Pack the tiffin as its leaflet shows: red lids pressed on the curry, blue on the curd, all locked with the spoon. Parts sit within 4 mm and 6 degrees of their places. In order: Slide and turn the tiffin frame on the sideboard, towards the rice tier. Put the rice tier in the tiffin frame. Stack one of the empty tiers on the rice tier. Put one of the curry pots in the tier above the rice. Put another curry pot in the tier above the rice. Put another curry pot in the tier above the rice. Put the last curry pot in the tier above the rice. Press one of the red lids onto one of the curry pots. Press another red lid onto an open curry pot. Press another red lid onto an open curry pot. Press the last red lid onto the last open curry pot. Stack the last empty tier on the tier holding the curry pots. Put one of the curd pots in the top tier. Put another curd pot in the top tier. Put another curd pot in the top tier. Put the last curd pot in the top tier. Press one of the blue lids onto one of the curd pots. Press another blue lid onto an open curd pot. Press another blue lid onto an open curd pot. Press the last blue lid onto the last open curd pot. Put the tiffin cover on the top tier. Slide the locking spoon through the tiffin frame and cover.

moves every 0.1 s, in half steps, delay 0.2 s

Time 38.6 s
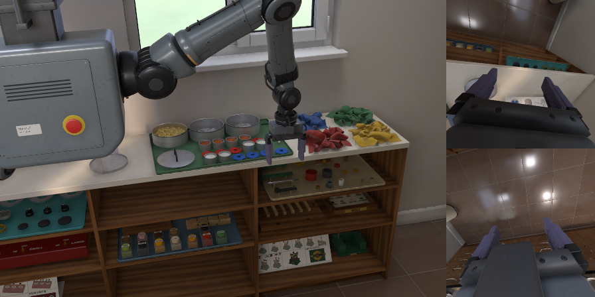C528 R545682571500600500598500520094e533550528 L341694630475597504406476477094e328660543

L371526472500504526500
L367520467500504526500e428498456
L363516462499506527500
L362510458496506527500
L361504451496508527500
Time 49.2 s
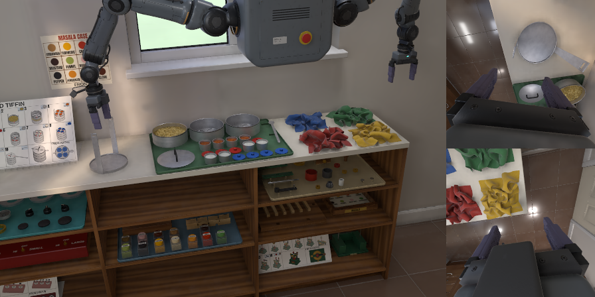C528 R694682751500600500597500523094e684551709 L370693683508600500514499599094e409565659

L455518480499502508500
L460516483499502508500
L474510490501502507460
L488504495501500504466
hold
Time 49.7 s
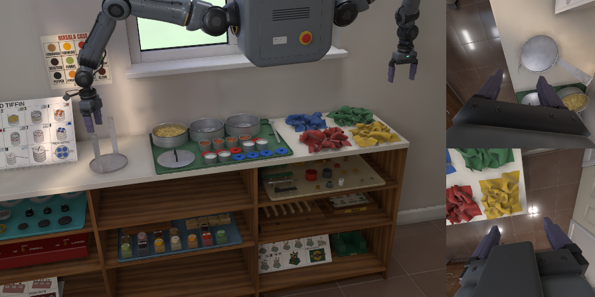C528 R695682751500600500597500523094e684551709 L361697679502600500515500599064e408570658

hold
hold
hold
hold
L500508500500500500494
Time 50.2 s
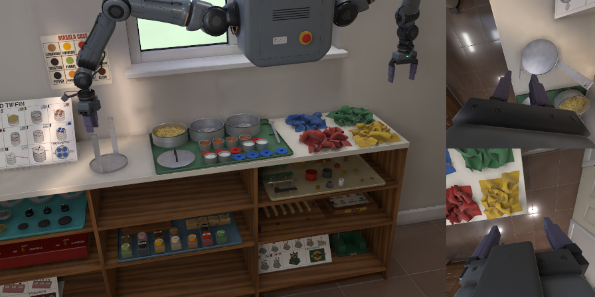C528 R695682751500600500597500523094e684551709 L359697678500600500515500599031e408570658

L500518500
L501532502
L500540500
L502536499
L500524500500500500476
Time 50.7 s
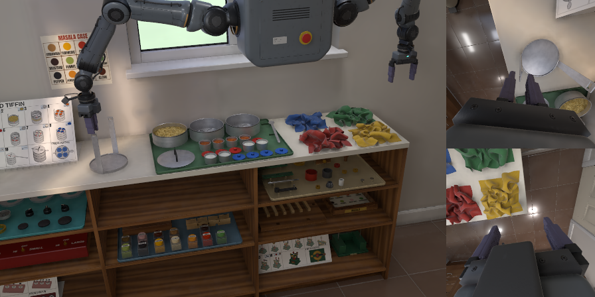C528 R695682751500600500597500523094e684551709 L359701679500600500515500599024e407574658

L500512500
L500504500
L500502500
hold
hold
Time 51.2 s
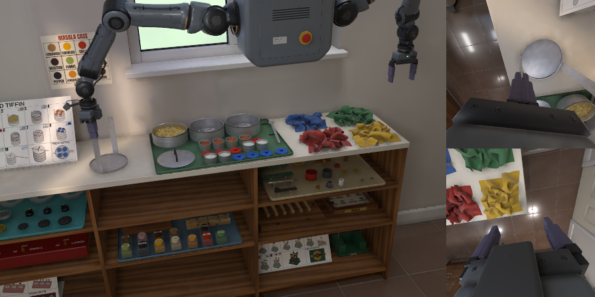C528 R695682751500600500597500523094e684551709 L359707679500600500515500599003e406580658

L500492500
L501484502
L498480507501504502500
L498484510503510500500
L499488511503514500500
L500494510503516500500
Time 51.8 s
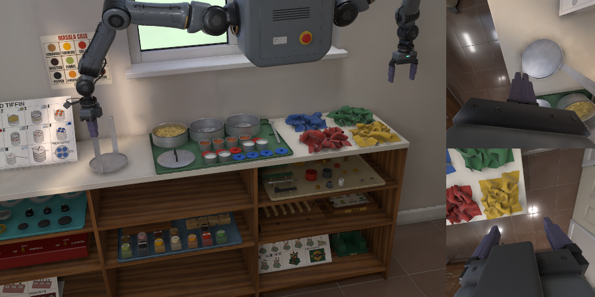C528 R695682751500600500597500523094e684551709 L359705679500600499517501599003e406577658

L499496508503516500500
L499496511503518500500
L499496514503524500500
L500498516502530499500
L500498518502532499500
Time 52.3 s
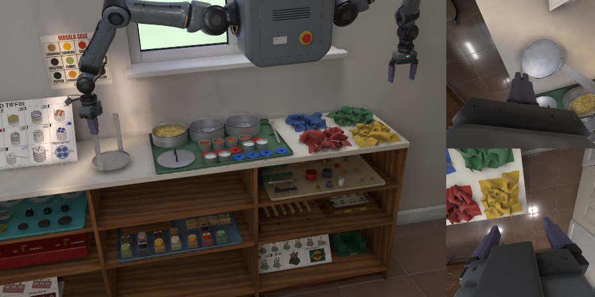C528 R695682751500600500597500523094e684551709 L360703681500600500532500595003e406576659

L500498518503534500500
L501498517503534500500
L501498517503534500500
L501498520504532499500
L500498518502530499500
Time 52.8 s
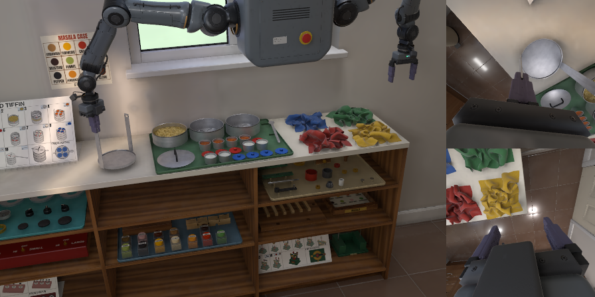C528 R695682751500600500597500523094e684551709 L360703686500600500560500580003e406576661

L499498514502526499500
L499500511503522500500
L500500510503518500500
L502500509502514499500
L500502510502512496500
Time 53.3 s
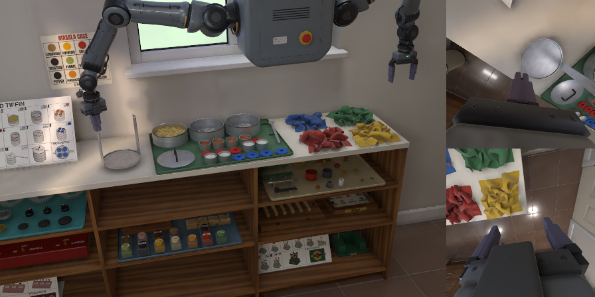C528 R695682751500600500597500523094e684551709 L360703690499600500580500561003e406577664

L499506508500512497500
L499512506
L499518506500502500517
L500512503
L501504502
